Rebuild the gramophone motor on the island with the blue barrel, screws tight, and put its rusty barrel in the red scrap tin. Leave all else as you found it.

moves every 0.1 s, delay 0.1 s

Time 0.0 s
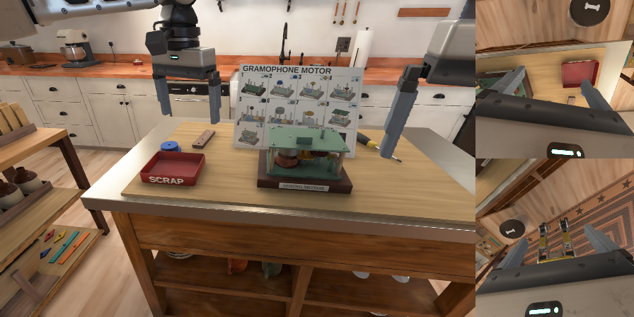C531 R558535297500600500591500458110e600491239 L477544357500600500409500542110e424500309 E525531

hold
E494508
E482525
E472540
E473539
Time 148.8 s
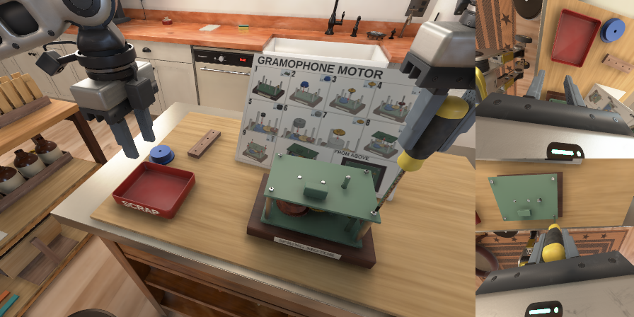C541 R560545303501600502595499468029e610505253 L459563325500600500530500596039e395527297 E518541

R500500500500556501500
R500500500500556501500
R501500500500556500500e496488495
R500499500500556500500
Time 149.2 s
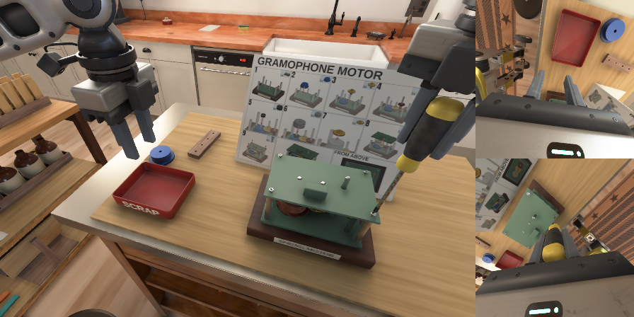C541 R560546303501600500530499405029e609501252 L459563325500600500530500596039e395527297 E518541

R499499500501556500500
R500500499500556500500
R500500500500557500500e496488495
R500500500500557500500
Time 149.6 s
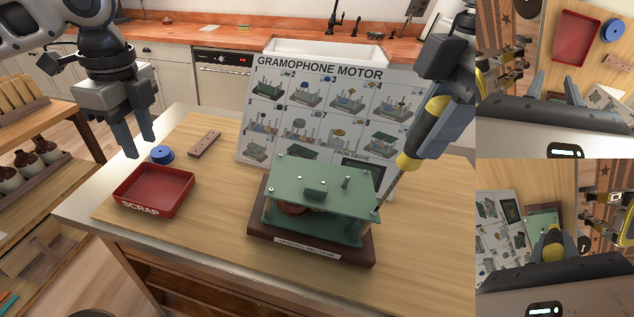C541 R560545303501600499449499414029e607497250 L459563325500600500530500596039e395527297 E518541

R500500500500556500500
R500500500500556500500e495489494
R500500500500552500500
R499503500500533500500
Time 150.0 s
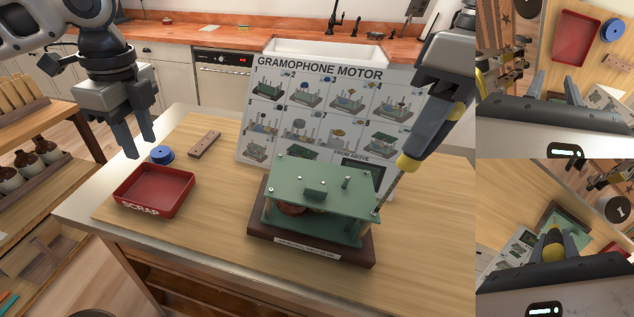C541 R560545303500600498405500469029e605492248 L459563325500600500530500596039e395527297 E518541

R499507500500508500500
R500506500500479500500
R501503500500456500500e504509504
R501502500500445500500
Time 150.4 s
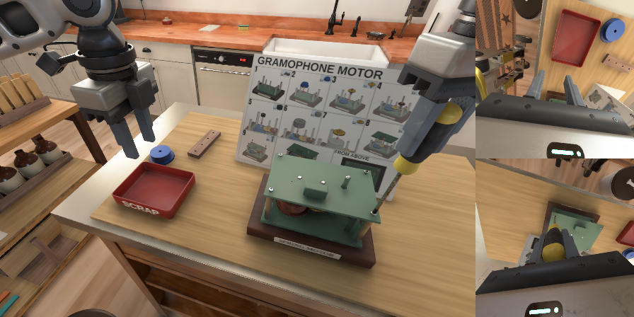C541 R560547303500600499406500467029e606494249 L459563325500600500530500596039e395527297 E518541

R501502500500443500500
R501502500500443500500e505511505
R501503500500443500500
R501503500500442500500
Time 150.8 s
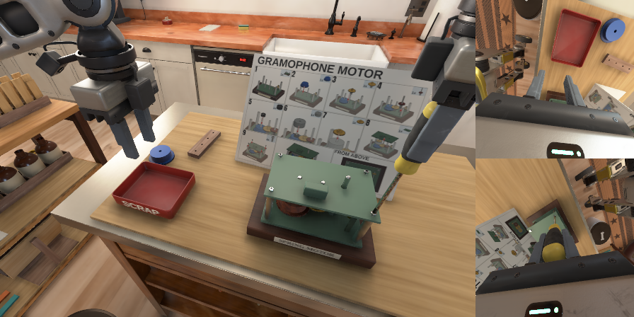C541 R560547303501600500471500404029e608499251 L459563325500600500530500596039e395527297 E518541

R501503500499442499500e503511504
R501503501499443499500
R500503500499443499500
R501503500500443500500e504511504
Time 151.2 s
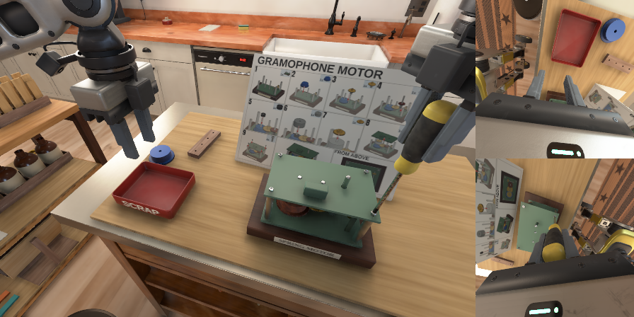C541 R560547303502600501542500409029e609503252 L459563325500600500530500596039e395527297 E518541

R501503500500442500500
R501503500499442500500
R500503501499443499500e502510503
R500503501499443500500
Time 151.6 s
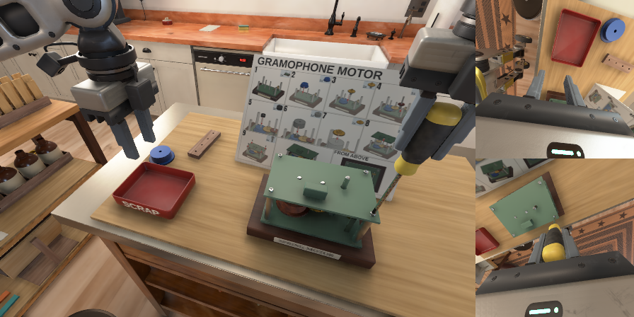C541 R560547303501600502596500471029e610507254 L459563325500600500530500596039e395527297 E518541

R501503500500446500500
R501503500500466500500
R501503500500487500500
hold
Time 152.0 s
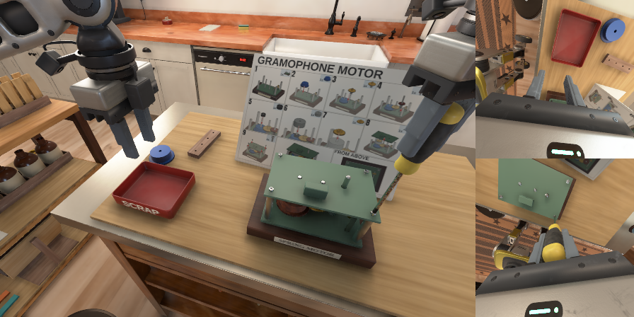C541 R560547303500600502595500531029e611510255 L459563325500600500530500596039e395527297 E518541

hold
R500497500500502500500
R500492500500503500500
R500487500500502500500
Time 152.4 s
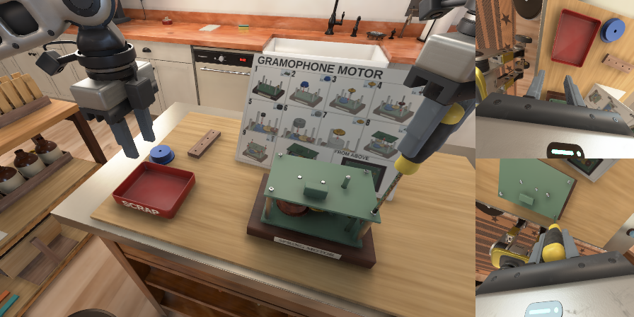C541 R560546303500600502595500530029e611509254 L459563325500600500530500596039e395527297 E518541

R500485500
R500484500e496489499
R501484500500501499500 L502500500
R506489498500503499500 L513502498
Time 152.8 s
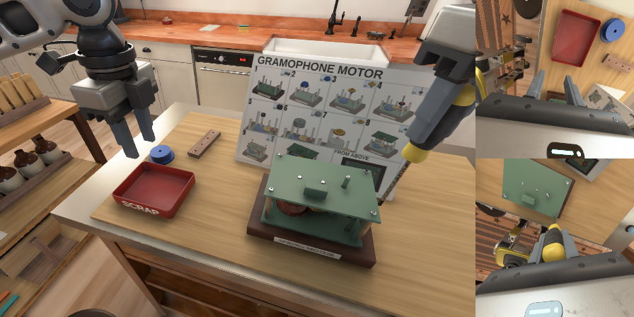C541 R560540303500600502596500529029e609505254 L459563325500600500530500596039e396527297 E518541

R514495495500506500500 L527504496
R528498491500511501500 L540505495
R539498487500516500500e518497470 L548506494
R545499485500519500500e519497465 L551507493
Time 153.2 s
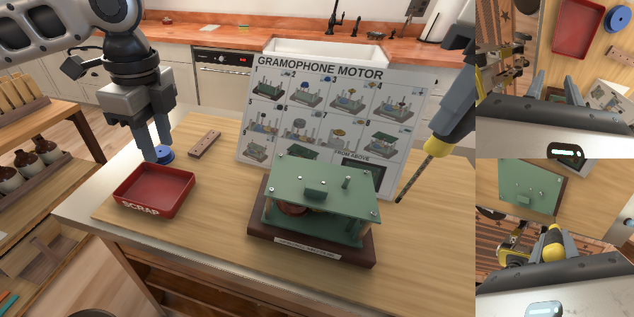C541 R568537300500600502599500516029e615505246 L472564323500600500530500595039e407526306 E518541

R546499484500520500500e519505467 L551507493500500500500
R547499484499521500500e517509469 L552507494
R548500485499521500500e514505467 L552507494
R547500484500521500500e511503468 L552507493
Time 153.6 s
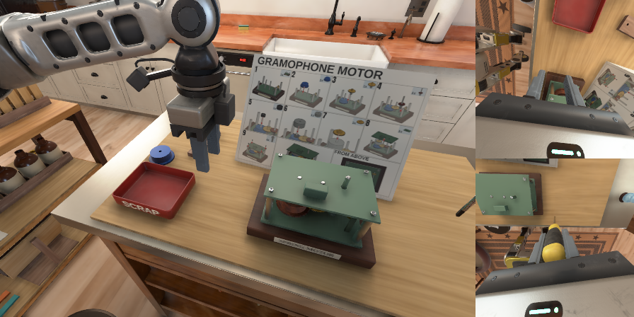C541 R588537293500600501599500486029e622507232 L495568320500600500530500595039e426524316 E518541

R546499484500520499500e510506471 L552506493
R546500484500520499500e508509476 L551507493
R544500486500519500500e507510479 L551508494
R535501489500515500500e505508485 L551508494500501500500
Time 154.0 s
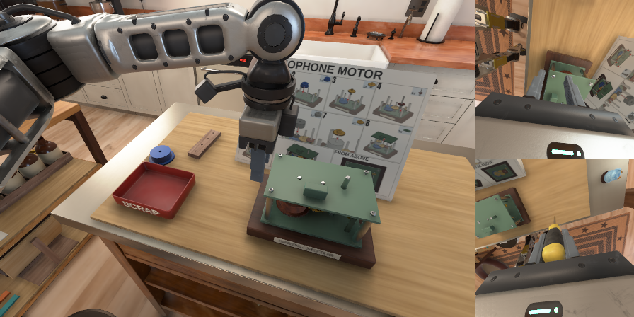C541 R608537287501600501590500457029e625511221 L517571317500600500530500595039e448524320 E518541

R524501492500510499500 L548507494
R512501496500505499500 L538508495
L526508497
L512505499
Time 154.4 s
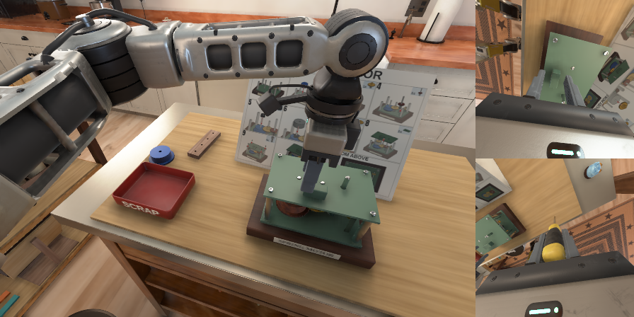C541 R617538284501600501584500445029e626513218 L535574315499600500530501595039e465525319 E518541

L503501500
L500500500
hold
hold
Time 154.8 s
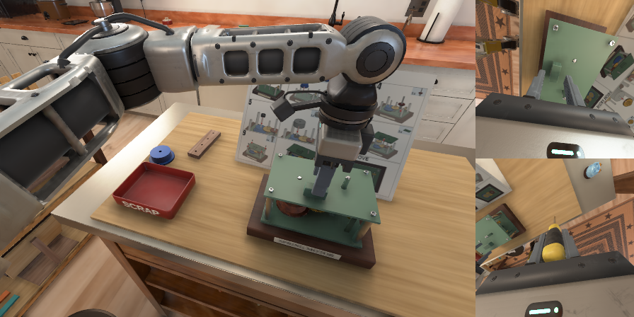C541 R617538284501600501584499446029e626513218 L538575315500600500530500595039e466526319 E518541

L500504501
L500509501
L500513501
L500514500
L499511500
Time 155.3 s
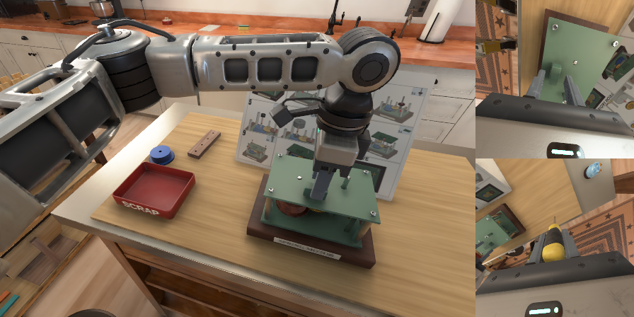C541 R617538284501600501584499446029e626513218 L538579315500600500530500595039e466528319 E518541

L499508500
L500504500
hold
hold
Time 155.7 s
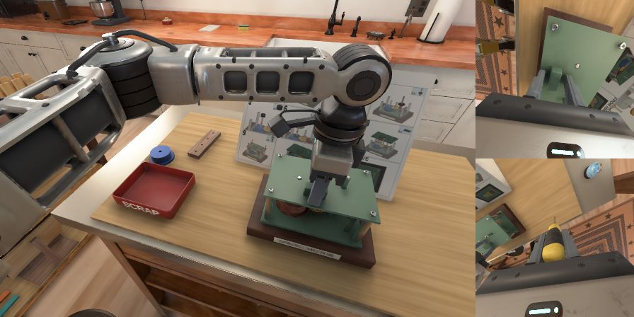C541 R617538284501600501584499446029e626513218 L537582315500600500530500595039e466530319 E518541

L500500500500500500462
hold
hold
hold
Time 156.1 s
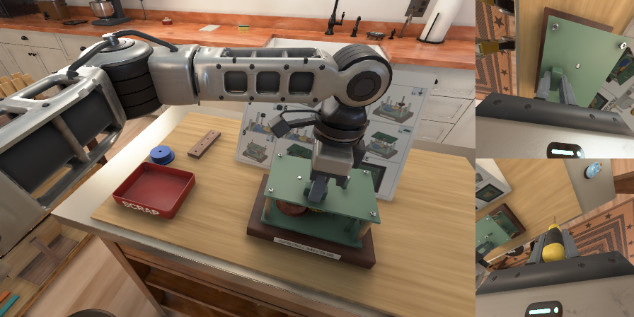C541 R617538284501600501584499446029e626513218 L537582315500600500530500595018e466530319 E518541

L500499500
L500496500
L500492500
L500488500
L501487500
hold
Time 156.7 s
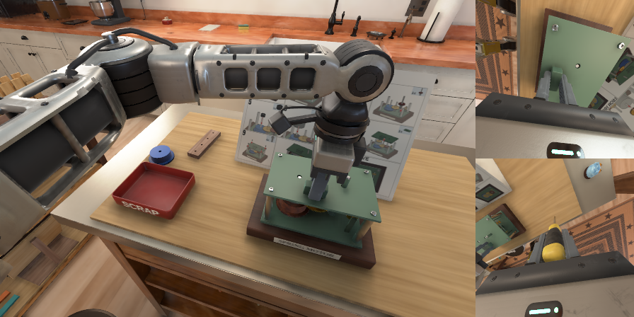C541 R617538284501600501584499446029e626513218 L537580315499600499530501595018e466528319 E518541

R500500499 L500492500
L500494500e497496500
L500495500502500498500e498494500
Le499497500
